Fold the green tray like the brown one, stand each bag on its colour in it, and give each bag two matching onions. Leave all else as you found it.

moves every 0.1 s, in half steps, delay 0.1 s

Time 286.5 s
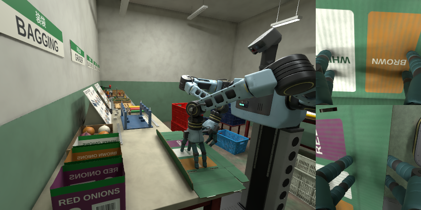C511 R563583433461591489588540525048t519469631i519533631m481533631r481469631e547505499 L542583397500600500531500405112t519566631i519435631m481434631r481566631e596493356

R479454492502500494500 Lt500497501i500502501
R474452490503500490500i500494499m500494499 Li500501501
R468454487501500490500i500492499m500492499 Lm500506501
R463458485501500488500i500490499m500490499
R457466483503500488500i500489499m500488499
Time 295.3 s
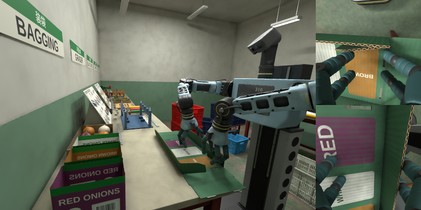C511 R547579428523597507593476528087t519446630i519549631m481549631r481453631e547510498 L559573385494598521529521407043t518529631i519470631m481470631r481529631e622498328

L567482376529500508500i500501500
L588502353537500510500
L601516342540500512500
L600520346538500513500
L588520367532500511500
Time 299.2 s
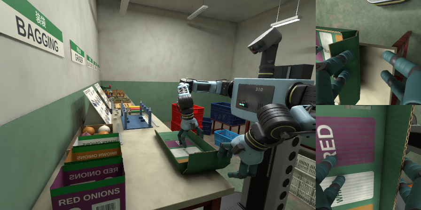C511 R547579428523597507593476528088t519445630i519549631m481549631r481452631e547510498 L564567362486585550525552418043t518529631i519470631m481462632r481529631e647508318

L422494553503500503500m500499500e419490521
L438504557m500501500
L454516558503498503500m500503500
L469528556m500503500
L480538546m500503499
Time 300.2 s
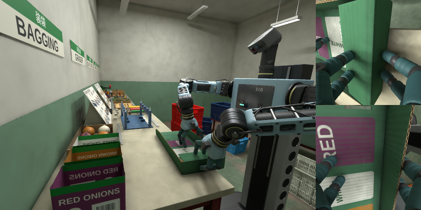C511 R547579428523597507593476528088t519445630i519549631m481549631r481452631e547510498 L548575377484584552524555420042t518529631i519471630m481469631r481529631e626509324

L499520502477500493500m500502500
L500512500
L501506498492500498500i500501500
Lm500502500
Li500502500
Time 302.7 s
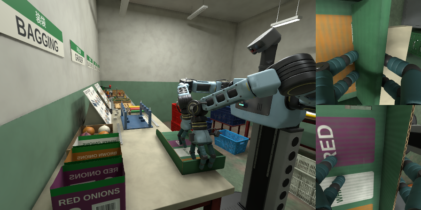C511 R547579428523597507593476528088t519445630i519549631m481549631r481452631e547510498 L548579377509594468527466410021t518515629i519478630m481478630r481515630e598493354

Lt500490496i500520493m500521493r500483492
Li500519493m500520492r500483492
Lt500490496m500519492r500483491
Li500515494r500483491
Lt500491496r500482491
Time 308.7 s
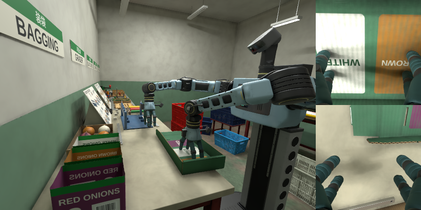C511 R489568461506598480528479406087t519449631i519551632m481551631r481449631e549508513 L541583401500600500529500404112t519566631i519433631m481434631r481567631e595501354

R511504468500502500500
R511532468t500512500i500490500m500489500r500512500e498508487
R513560485t500512500i500489500m500489500r500512500e497514495
R533566509t500510500i500489500m500489500r500511500e506512531
R559550525t500505500i500490500m500495500r500505500e518504568 Li500503501m500502501
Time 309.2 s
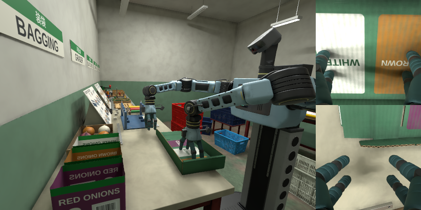C511 R490573457506598480528479406056t519466631i519538632m481537631r481464631e548509512 L541583401500600500529500404112t519566631i519433631m481433630r481566631e595501354

R596526519t500503500i500495500m500495500r500504500 Lr500496502
R619508499t500502499i500497499m500496499r500503499
R618500457t500507499i500492498m500490498r500510498 Lt500497502
R604498421t500510498i500486497m500485497r500515497 Lm500502502
R570502399t500499501i500501501m500500501r500499501 Li500503502r500495502
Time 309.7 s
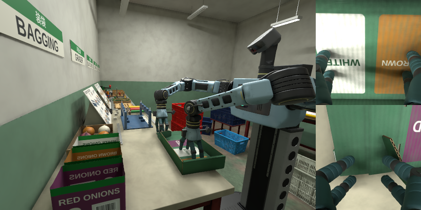C511 R510578456505598480527479406037t519473630i519527630m481527630r481474630e553509526 L541583401500600500529500404112t519567631i519434631m481434631r481567631e595501354

R538504396t500495501i500506501m500505501e477498435
R513506404m500509502e476496423
R501502417m500508501e481498428 Lt500497501e497504503
R502478449i500501500 L502522499500500500500
R511452484m500504500
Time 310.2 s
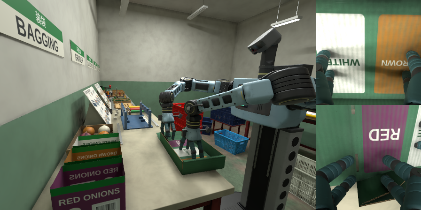C511 R516578436506598480528479406043t519471631i519530631m481530631r481471631e549508513 L541583401500600500529500404112t519566631i519433631m481433632r481566631e595501354

R529434531 Li500504501r500495502
R546434573 Lt500497500m500503500
R560446611m500499500
R575464632m500497500e567490638
R592482635e581500638 Lt500496501i500504501
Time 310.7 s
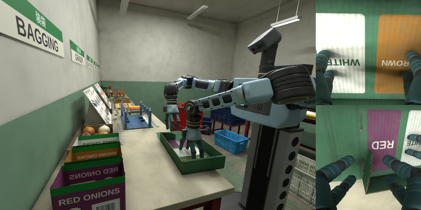C511 R524567447505598479528479406043t519471631i519530631m481532631r481471631e553504524 L541583401500600500529500404112t519566630i519434631m481434631r481567631e595501355

R611496628
R627506609 Lt500496502r500494502
R630518591
R602546565
R564570539 Li500504502r500493502
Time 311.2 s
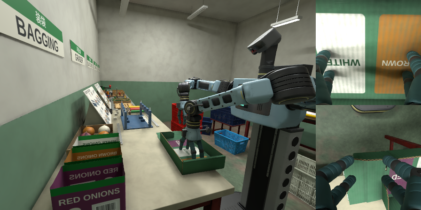C511 R546566471505598479528479406043t519471631i519530631m481530631r481471631e571507550 L541583401499600500529500404112t519567630i519434631m481434631r481567631e595501354

R504572514
R455554491
R418528460 Lt500495502
R404510429e414478421 Lm500503502r500493503
R423502397e406470398
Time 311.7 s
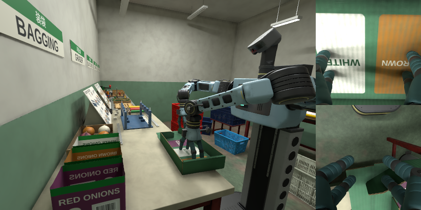C511 R543577471507598480528479406043t519471631i519530631m481530631r481471631e573511551 L541583401500600500529500404112t519566631i519434631m481434631r481566630e595501354

R457498375e413474390
R497502379
R526502393 Lt500495503
R543506417
R543502437
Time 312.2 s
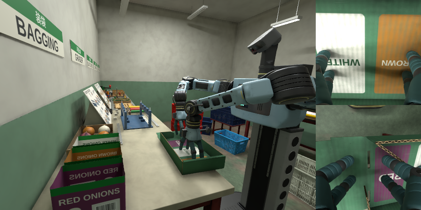C511 R538578449506598480528479406042t519471631i519528631m481529631r481471631e556507532 L541583401500600500529500404112t519566631i519434631m481434631r481566631e595501354

R523478465i500502501 Lt500495502
R498450493498500499500 Li500505502
R483440537490500497500
R478452583483500495500e557502598 Lt500495501
R483476632473500492500e596526638
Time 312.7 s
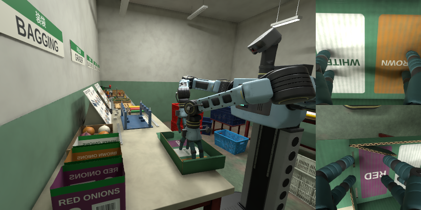C511 R540571446507597478527477407044t519471631i519530632m481529631r481471631e555505529 L541583401500600500529500404112t519566632i519434631m481433631r481566631e595501355

R488500665466500488500i500499499e633540654
R493514685462500487500
R494520688460500487500
R496520665466500488500
R497516632473500492500 Lm500504501r500493503
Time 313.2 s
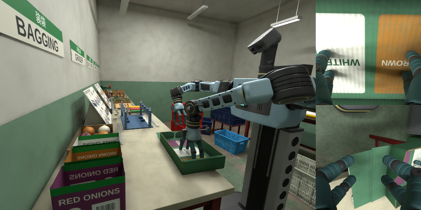C511 R538570479513588454525453416043t519471631i519529631m481529631r481471631e580512557 L541583401500600500529500404112t519566631i519434631m481434631r481566631e595501354

R499512583485500496500 Li500505503
hold
hold
hold
Li500506502
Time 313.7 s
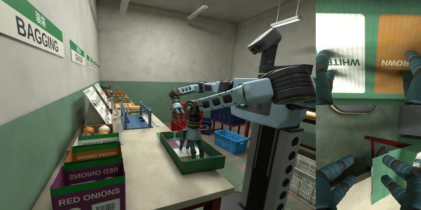C511 R539572493515583446523444421043t519471631i519529631m481529631r481471631e593515563 L541583401500600500529500404112t519566631i519433632m481434631r481566631e595501354

Lr500492502
Li500506501
R498504499
R498522499498500499500
R500546500497500497500
R501572498495500496500
R502590494494500498500 Lm500504502r500492503
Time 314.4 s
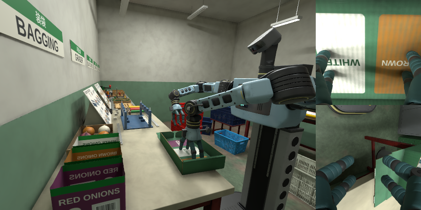C511 R538576493516582445523443421043t519471631i519529631m481529631r481471631e593515563 L541583401500600500529500404112t519566631i519434631m481434631r481566631e595501355

R503592490
R504580485
R508546471500500500500
R512512460
R512474458502500501500
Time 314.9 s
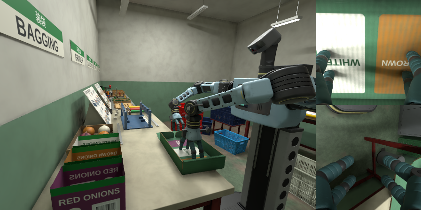C511 R539591490517581443523441423043t519471631i519529631m481529631r481471631e588516560 L541583401500600500529500404112t519566631i519434631m481434631r481566631e595501354

R511450462
R510432463506500502500m500507501 Lt500495503i500506503
R509422461510498503500m500513503
R499422452512498503500m500519504 Lr500491504
R488428440512498503500m500523504 Lt500493502
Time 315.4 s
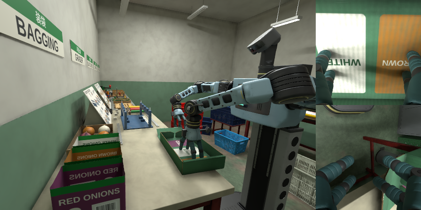C511 R541580484515583446523444421043t519471631i519529631m481515627r481471631e588515561 L540583401500600500529500404112t518567631i519435632m481435631r481566631e595501354

R470436429m500525504 Li500505502
R459444424508498502500m500520502e429476459 Lm500503501e497510503
R448454419m500514501
R443464417502500501500
R446474414m500506500
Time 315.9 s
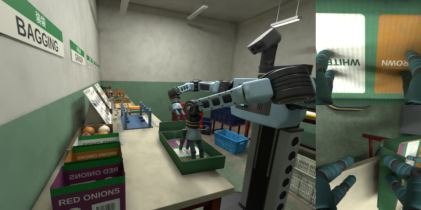C511 R534569470515586450525448418043t519471631i519529631m481537632r481471631e577512555 L541583401500600500529500404112t518566631i519434631m481434631r481566632e595501354

R451484411498502499500m500503500 Lr500492502
R465494411496500499500m500500501
R478506417494500498500m500498500 Lt501495502i500506502
R494518426m500497500
R506530437m500496500 Li500506501
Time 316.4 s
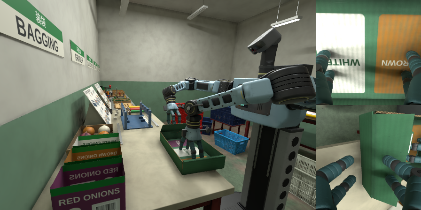C511 R526566453516584449524446419043t519471631i519529631m481537632r481471631e563508542 L540583401500600500529500404112t519566631i519434631m481434631r481566631e595501354

R510538451m500497500
R509544463m500498500
R507544477e490504485
R503542488502500501500m500499500
R501534496513500506500i500501501m500499500 Lt500494502i500506503r500493503
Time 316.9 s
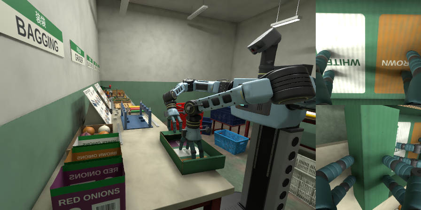C511 R527574445516584448524445420042t519471631i519529630m481531631r481471631e559510536 L540583401500600500529500404112t519566631i519434630m481434631r481566631e595501355

R501528498523500509500m500498500
R500518500523500509500
Lt500494501
R500506500m500498500 Lr500493502
hold
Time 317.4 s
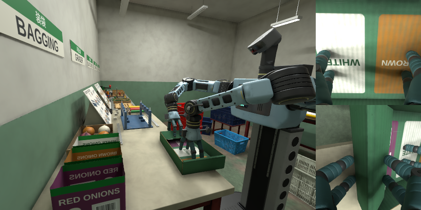C511 R527578445513589456526455415045t519471631i519531631m481531631r481471631e557509533 L541583401500600500529500404112t519566631i519434631m481434631r481566631e595501355

Ri500498500m500497500 Lt500495502
hold
R501506498510500501500t500505500i500499500m500499500r500505500 L502502499504500499500
R502506492522500504500 L503466497508502500500m500504502
R503508488538500511500t500505500r500506500 L502428492517502505500e527472464
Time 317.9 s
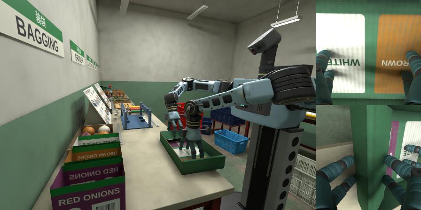C511 R527578445512590459526457414042t519473631i519531631m481531631r481473631e556508532 L541582401500600501529501404112t519565631i519435631m481434631r481565631e595501354

R505506489551500517500t500505500m500499500r500506500 L504390487525502507500t500497502i500502501m500501501e546456447
R506504493561500520500t500504499i500493499m500493499r500507498 L512384472532500511500t500503499i500497499m500498499r500503499
R505506495569500522500t500505498i500490498m500490498r500509497 L521404450535500510500t500505498i500495498r500506498
R503504497571502522500m500490498 L519442441531500509500
R501500498568502524500m500494499 L510480449523500507500m500498499
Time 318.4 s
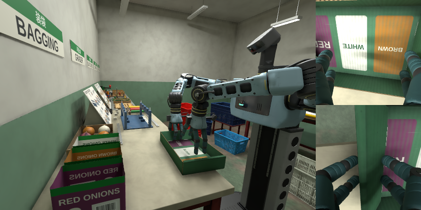C511 R528580444501600499529499404030t519479630i519525630m481525630r481479630e550500513 L542563395493598521528522406112t519565631i519435632m481435632r481564632e607495340

R499498502560500521500t500503499m500496499r500506498 L504514470513500504500t500501500
R500498506551500517500i500496499m500496499r500507498e498484404 L499538487
R500498508536500512500t500506499i500493499m500492499r500510498 L501544498
Rt500507499i500491498m500491498r500511497 L502538501
R498500506510500503500t500506499i500488497m500488497r500511496 L502538501
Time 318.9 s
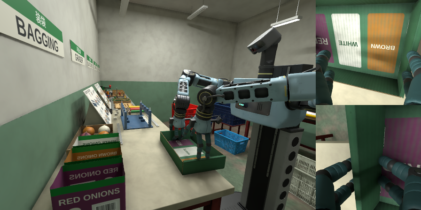C511 R527579445491595530527531409025t519483629i519523630m481523630r481483630e549496497 L542565391491596525527527407112t519567631i519434631m481434631r481566631e610498336

Ri500486497m500486496r500511496
R496504505t500505498i500485496m500485496r500512495 L501522498t500498501
Rt500506498i500484495m500484495r500513495 L501498498
R498504506t500507498i500483495m500483495r500514495 L501486498
Rt500508497i500482494m500482494r500515493 L502486499
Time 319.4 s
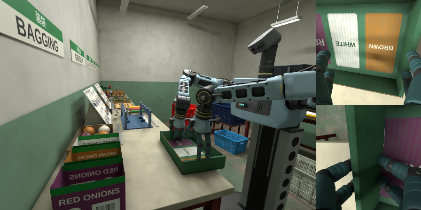C511 R527579445491594532527533409022t519484629i519522629m481522630r481484630e549496495 L542565391493597522527523407112t519566631i519434631m481434631r481565631e609498338

Rm500482494r500517492 L504488501r500502500
Rt500510496i500483494m500482494r500519492
Rt500511496i500482494m500482494r500520491
R502500501t500510496i500483493m500482493 Lt500501500
Rt500509496i500483492m500482492r500519490
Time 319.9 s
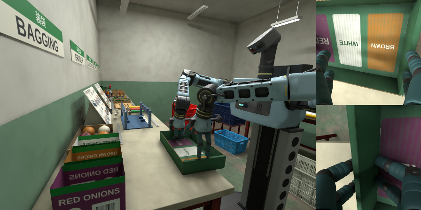C511 R527579446491594532527533410013t519487628i519516629m481517629r481488629e549496496 L542564391492596526527528408112t519565631i519434631m481434631r481567631e611498336

Rt500508496i500483492m500482492
hold
R503500503t500507497m500483492r500516492 L504500501
Rt500508497i500485493m500482491r500517491
R503500503t500508496i500483492r500518490
Rm500481490
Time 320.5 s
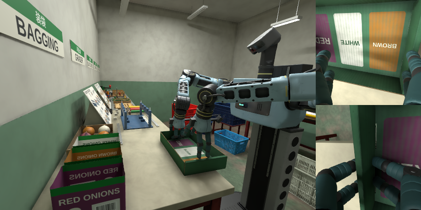C511 R527580446491594532527534410006t519491627i519512627m481513628r481492627e549496496 L542564391492596527527528408112t519566631i519434631m481434631r481567631e611498336

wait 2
R501504502506500502500t500504499i500490496m500488495r500512494 L516482494495484496500e508478500
R501508502510500503500t500501500i500494498m500492497r500508497 L531464488490470491500
R502510501512500503500t500499500i500498499m500495498r500505498 L543450481486458490500
R502510501511498505500t500499501i500500501m500498499r500503499 L547446480485452487500
R502512501506500502500t500499501i500502501m500500499r500502499 L547444480483450487500
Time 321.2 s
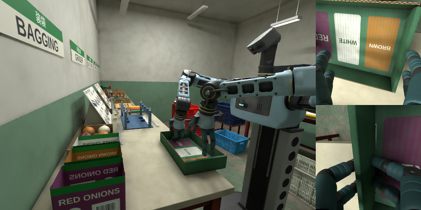C511 R527580446490593536526537411008t519489627i519512627m481513628r481490628e549497494 L546559389492597522540523411112t519566631i519434631m481434631r481567631e613494335

R501510502500500500500t500499501i500504502m500502501r500502500 L545444480483450487500
R501506504487500496500t500499500m500503501r500501499 L545444480483452487500e524454505
R501502504475500493500t500503500i500497500m500497501r500506499 L545444480483452487500
R500502506465500490500 L547444480483452487500
R500502506462500489500i500498500r500505499 L545448482485454487500
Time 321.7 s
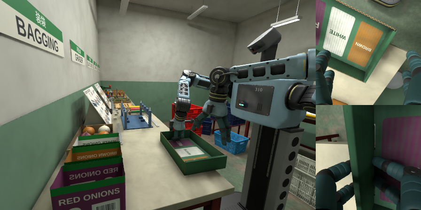C511 R527581446491594533526534410010t519487628i519513628m481514628r481490628e549497496 L555548384495600508569510428112t519566631i519434631m481434631r481567631e619485335

R500502506469500491500 L533462487488466490500
hold
Rm500497499
Rr500503499
hold
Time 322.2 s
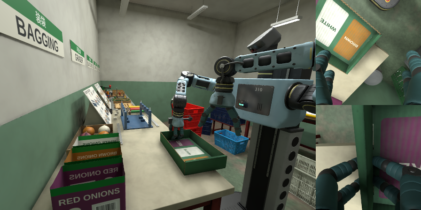C511 R527582446495599515528516405008t519489629i519513628m481514629r481491628e549498506 L561541381499600500583501445112t519566631i519434631m481434631r481567631e622480335

hold
Lt500501499i500498499m500498499r500501499
Lt500509496i500491496m500491496r500509496
Lt500519489i500481489m500481489r500519489
Lt500524484i500476484m500476484r500524484
Lt500519485i500479485m500480485r500520485
hold
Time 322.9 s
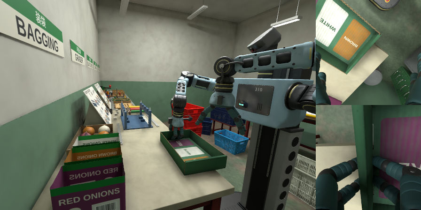C511 R527582446495599515528516405008t519489629i519513628m481513629r481491629e549498506 L561541381500600500583500445112t519584622i519418623m481418622r481582623e622480335

Lt500504496i500494495m500494495
hold
hold
R478502498496498499500e500500494 L503496520500484500500t500487509i500513509m500513509r500487509
R454500495494498498500t500500501 L502494538500466500500m500513509r500487509
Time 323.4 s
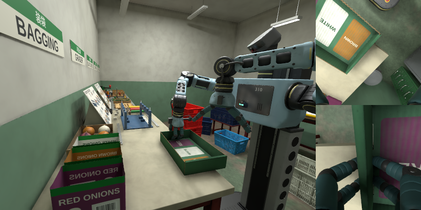C511 R527582446495599515528516405008t519489629i519513628m481513629r481491629e549498506 L561541381500600500583500445112t519592615i519406613m481406613r481594613e622480335

R426500491490496497500 L501490561500448500500t500487508i500512507m500513508r500487508e477472537
R410500489488496497500t500501500i500499500 L500486573500436500500t500491505i500511506m500510506r500489506
R400498486488496497500r500502499 L502486580500428500500t500489507i500510506m500510506r500490506
R396498487488496497500 L501484584500424500500t500487507i500513508m500513508r500487508
R396496485488496497500 L504486582502424501500t500487505i500511507m500513507r500489507e471466556
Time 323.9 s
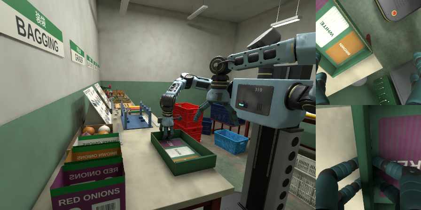C511 R511582444498600509530509405008t519489630i519512629m481514629r481491629e548502503 L561539394500600499598500481112t519572628i519424625m481425626r481575625e618475342

R398496485486496498500t500504499i500497499m500494498r500505499 L504486582502426501500t500488502i500511505m500512504r500489504e475466559
R406496488488496499500 L503486576502432501500t500494500i500511502m500512502r500488502e480470557
R420496490490498499500 L503488563502442501500t500496500i500510501m500506501r500493501e484476549
R448496491494498500500 L502492542502462501500i500505500m500505500r500495500
Li500502501r500498501
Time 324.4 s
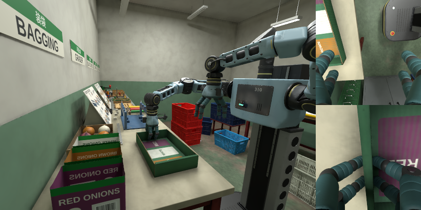C511 R492581442501600501533501406007t519490630i519512629m481514629r481492629e547509492 L561537409500600500596500528101t519558631i519441631m481441631r481560631e614469354

Rm500493498 Lt500494501i500506502m500508502r500492502
R501498498 Lt500498501i500503501m500502501r500497501
Lt500496500i500508501m500506501r500492501
Lt500503499i500498499m500497499r500502499
hold
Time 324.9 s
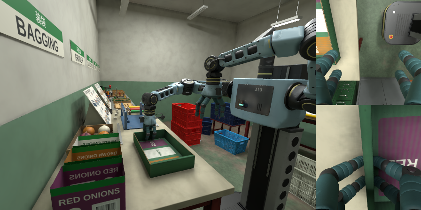C511 R490581441500600500533500406007t519490630i519512629m481514629r481492629e547511489 L561537411500600500594500533091t519554632i519447633m481447633r481553633e613467356

hold
Rm500493497 Li500498499m500498499
R504496501
hold
Ri500497500
hold
R504498501
Ri500497499
hold
R504496501t500501499i500499499m500496498r500502499
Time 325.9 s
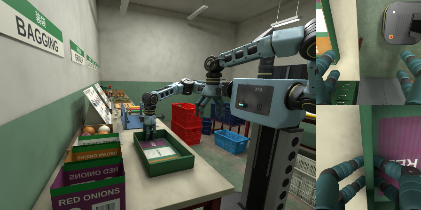C511 R490581441500600500533500406007t519490630i519512629m481513629r481492629e547511489 L561537411500600500594500533098t519557631i519443631m481443631r481557632e613468356

R504494501t500499500i500501500m500501500r500501500
R504490501t500498500i500502500m500502500r500498500
R504486499t500496500i500504500m500504500r500496500
R502466499t500489501i500510501m500510501r500487501
R502434501t500489501m500510501r500487501
R498416508503500503500m500505501r500490501
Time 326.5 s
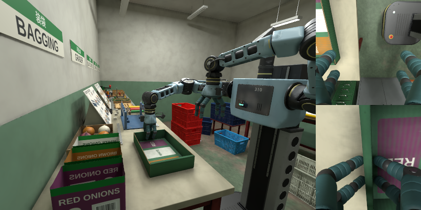C511 R490579441500600500533500406017t519485630i519517630m481518630r481487630e547510490 L561537411500600500594500533098t519557631i519443631m481443631r481557632e613468356

R494418519511500505500i500503501m500502501
R490444526515500504500t500498501r500497501
R489478524517500505500
R491510518513500504500t500499500i500501500e503502476
R495530509
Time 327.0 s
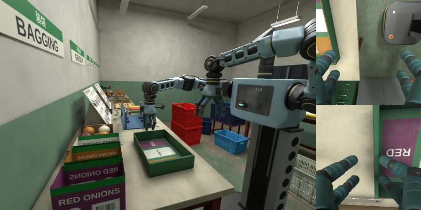C511 R488566444498600507533507406032t519476631i519524631m481524631r481476631e548504490 L561537411500600500594500533098t519557631i519443631m481443631r481557632e613468356

R499534504
R501528502
R501528504
Ri500502501m500502502
R500514506m500504502
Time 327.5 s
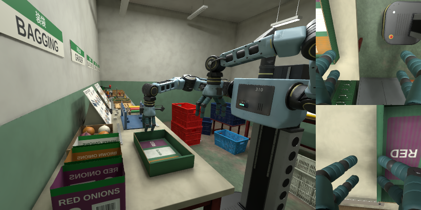C511 R488569445496600509533509406030t519476631i519522630m481521629r481476631e548505488 L562536410500600500594500533098t519557631i519443631m481443631r481557632e613468356

R500494506i500504502m500505503
R501474504
R504454501i500504502m500505503
R509424492i500502501
R515390485i500499500m500499500
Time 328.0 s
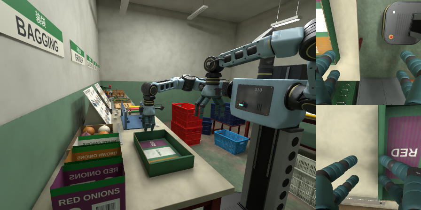C511 R487567445497599510533510406034t519476631i519525632m481526632r481476631e548504489 L561537411500600500594500533098t519557631i519443631m481443631r481557632e613468356

R524370490m500498499e515442492
R534362506499500502500e515428519
R550378535499500504500
R570404574498500508500m500499499
R588436608497500510500
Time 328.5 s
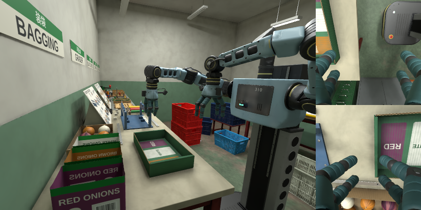C511 R493541446495599510533511406033t519476631i519525632m481525632r481476631e551488498 L561537410500600500594500533098t519557631i519443631m481443631r481557632e613468356

R600462631495498509500
R605480640495498509500e561496688
R609488643495498509500e575516680
R609492643495500509500e587536668
R609492643495500509500
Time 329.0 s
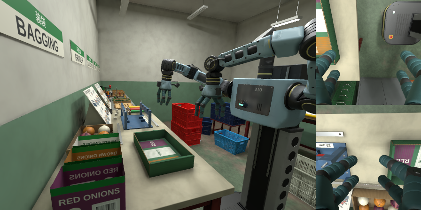C511 R510533469487599507533511406033t519476631i519525632m481524631r481476631e561485529 L561537411500600500594500533098t519557631i519443631m481443631r481557632e613468356

R605492640495498509500
R603492636497498510500
R589494617498498508500
R572496591498500506500
R549498562
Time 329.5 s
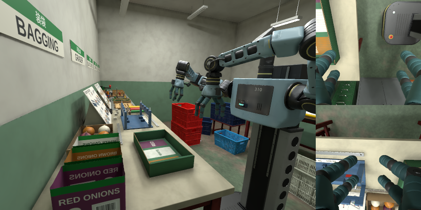C511 R530532497478598502533510406033t519476631i519525632m481524631r481476631e581502556 L561537411500600500594500533098t519557631i519443631m481443631r481557632e613468356

R528500533
hold
hold
hold
hold
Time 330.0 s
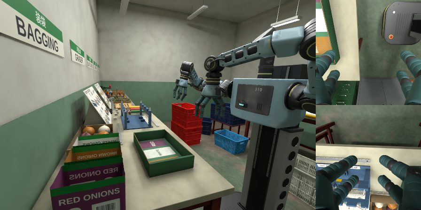C511 R536532505477597502533510406033t519476631i519525632m481524631r481476631e588510561 L561537411500600500594500533098t519557631i519443631m481443631r481557632e613468356

R504498499 B502499500
B509497500
B520494500
B531490500
B540486500
